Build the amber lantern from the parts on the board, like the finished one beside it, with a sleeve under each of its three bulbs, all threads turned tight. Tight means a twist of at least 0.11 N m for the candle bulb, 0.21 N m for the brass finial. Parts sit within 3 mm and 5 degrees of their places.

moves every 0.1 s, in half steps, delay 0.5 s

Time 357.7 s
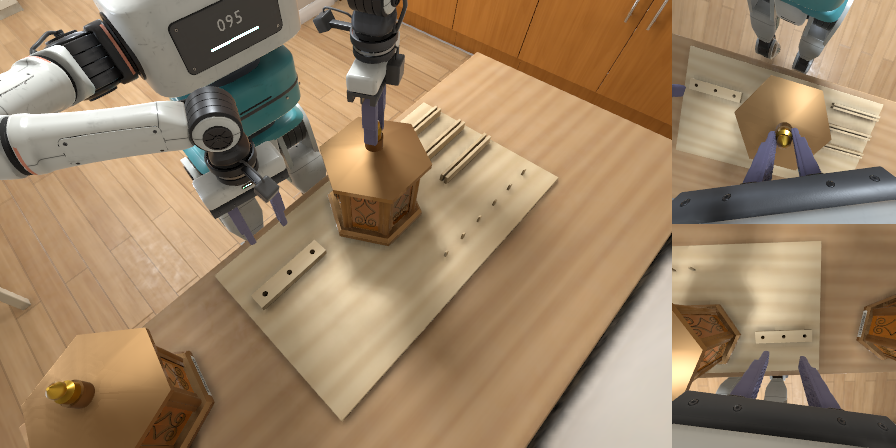C559 R453647333500600500417500444054e382567313 L505634375500600500546500589029e536550441

L501500502500614500500e510522496
L501500502500614500500
L501500502501614502500e509520498
L501500502501616502500
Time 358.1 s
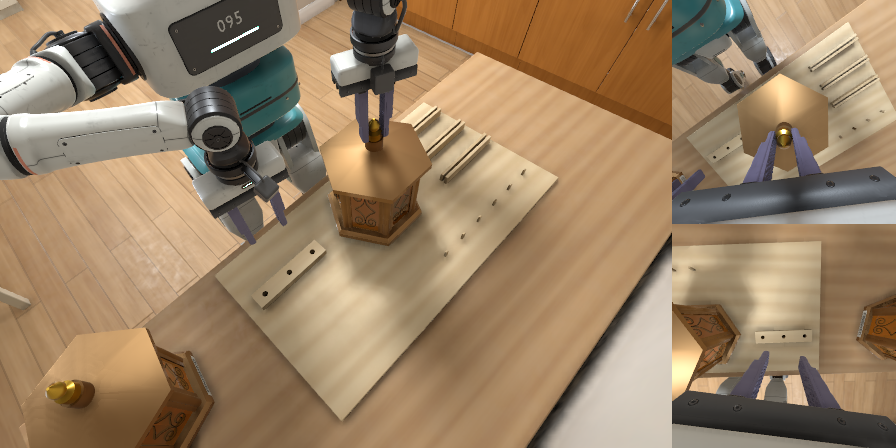C559 R453647332500600500417500444054e382567313 L504634375500600500598500521029e540556440

L501500502501616502500
L503500500501614502500e506520495
L503500500503614500500
L503500500502614499500
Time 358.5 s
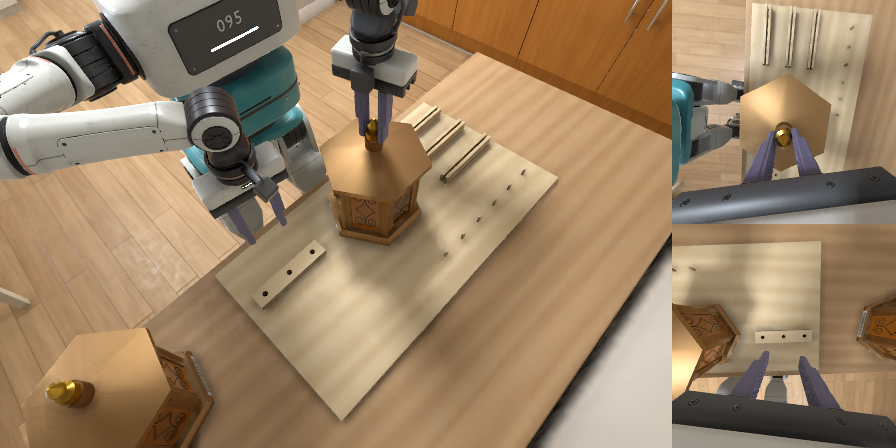C559 R453647332500600500417500444054e382567313 L504634375500600500578500438029e543562439

L503500500502616499500e503514495
L502500499501618502500
L500500500501620502500
L500500500502618499500e503516495
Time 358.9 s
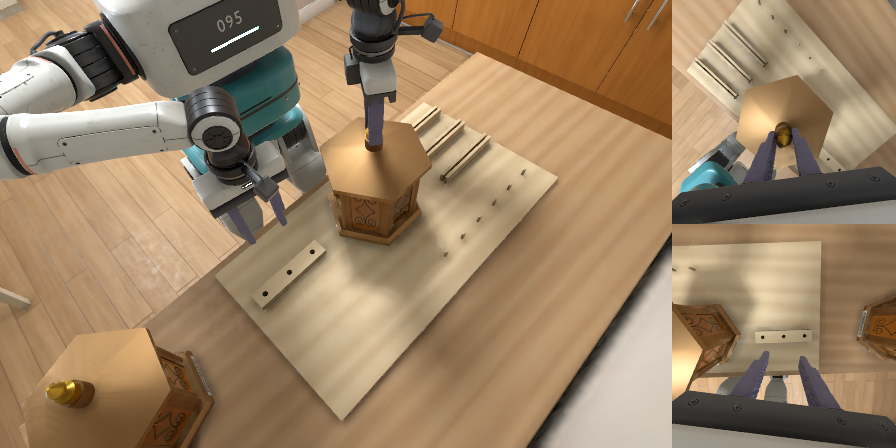C559 R453647333500600500417500444054e382567313 L504634375500600500502500400029e545567439

L500500503500618500500
L498500504500612500500
L500500503500570500500e502506499
L501500502502526499500
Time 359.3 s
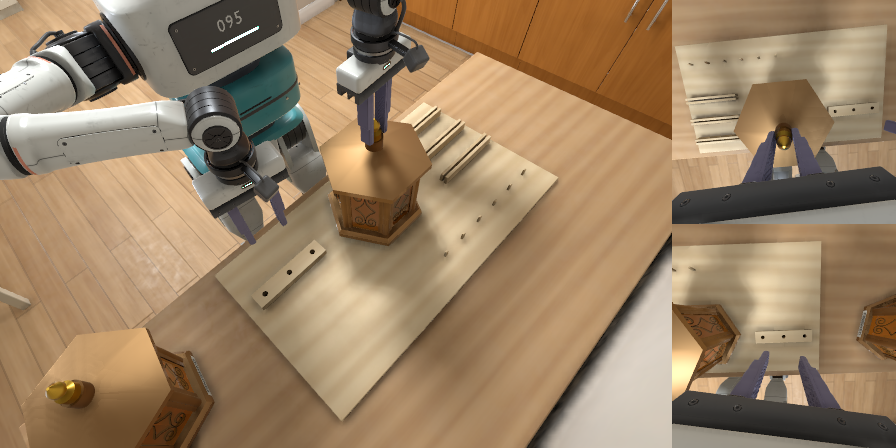C559 R453647333500600500417500444054e382567313 L505634375500600500425500434030e546571438

hold
hold
L501500502500500500510
L501500502500500500509
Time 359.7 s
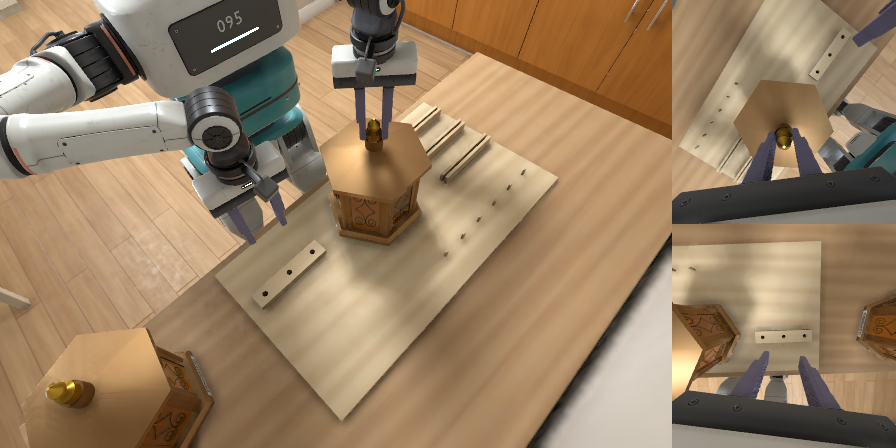C559 R453647333500600500417500444054e382567313 L504634375500600500400500509030e547576436

hold
L500500500
hold
hold
hold
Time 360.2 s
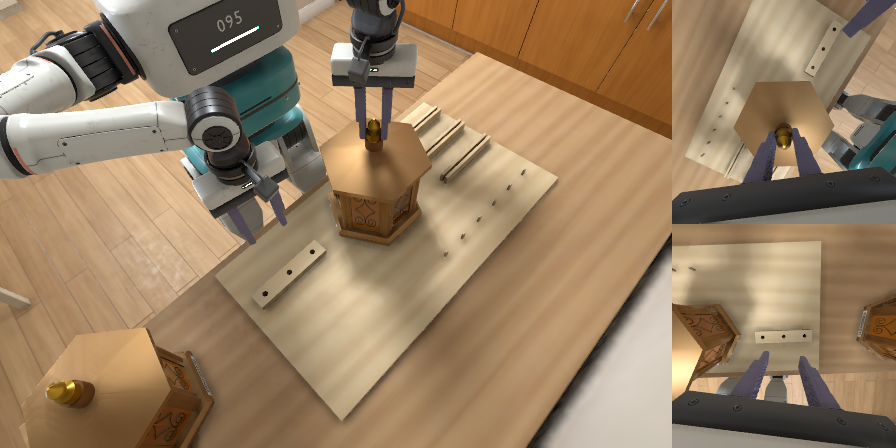C559 R453647332500600500417500444054e382567313 L504634375500600500401500514029e547575436

hold
L500500500500454500500
L500500500500406500500
L500500500500390500500e495480504
L500500500500390500500
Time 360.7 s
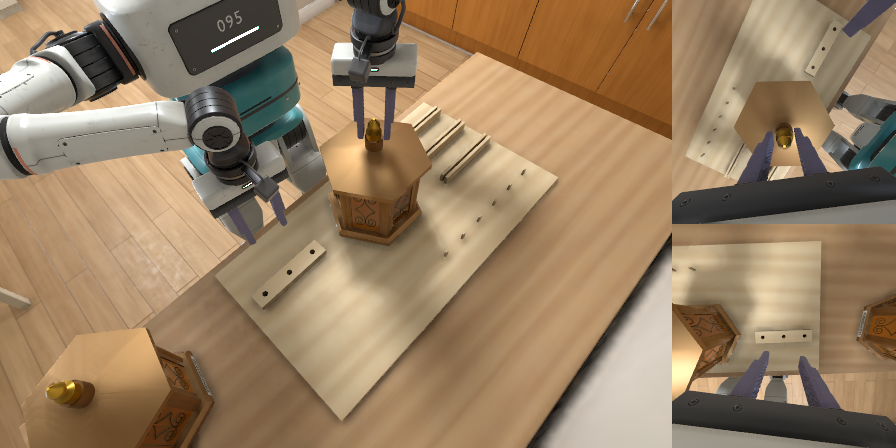C559 R453647333500600500417500444054e382567313 L505634375500600500401500514038e547575436

L500500500499390498500
L500500500500390500500e494482502
L500500500500390500500
L500500500500398500500e494482502
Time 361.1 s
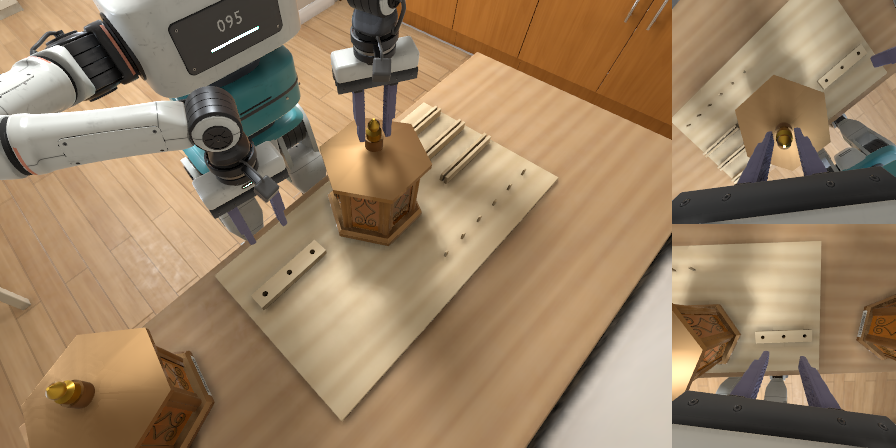C559 R453647333500600500417500444054e382567313 L505634375500600501405500469038e546574437

L500500500500438500500
L500500500500478500500
hold
hold
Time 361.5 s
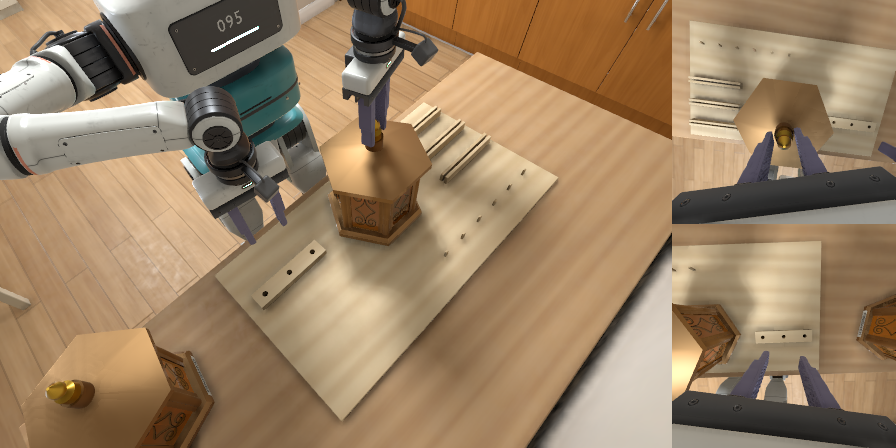C559 R453647333500600500417500444054e382567313 L505634375500600500460500408038e546570438

L500500500500502500485
hold
hold
hold
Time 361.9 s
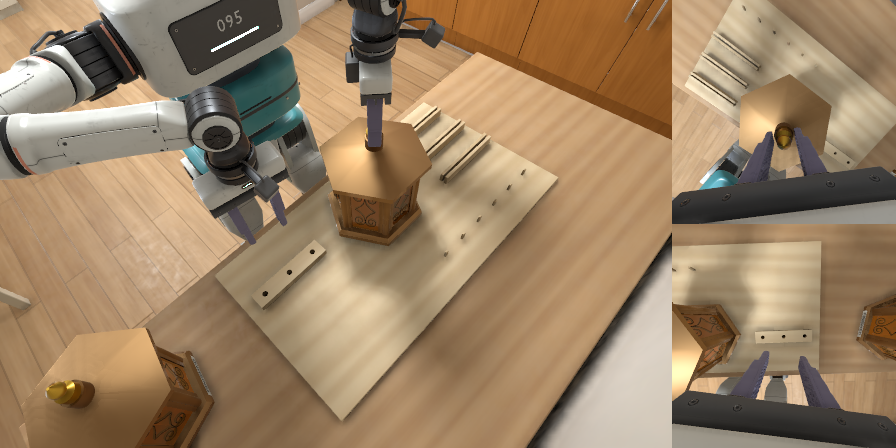C559 R453647333500600500417500444054e382567313 L505634375500600500498500400038e545568438

L500500500500508500500
L500500500500548500492
L500500500500592500500e502512496
L500500500500612500500
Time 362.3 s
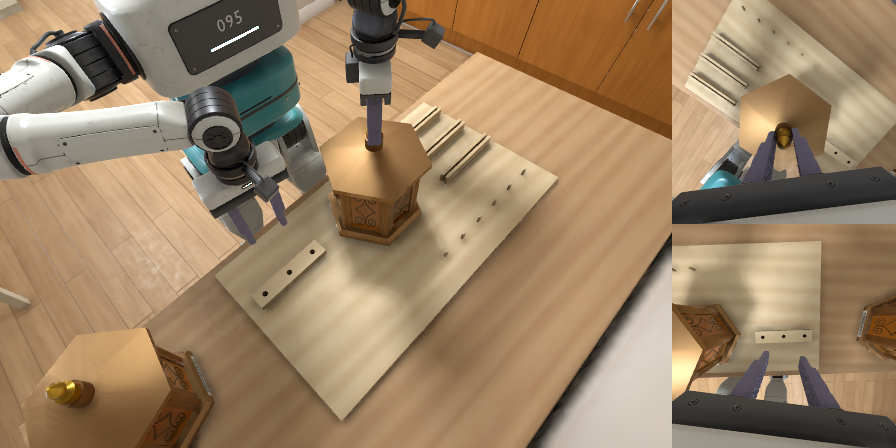C559 R453647333500600500417500444054e382567313 L505634375500600500498500400029e545568438

L500500500500616500500
L498500501500618500500e503516495
L500500500502610499500
L500500500502568499500
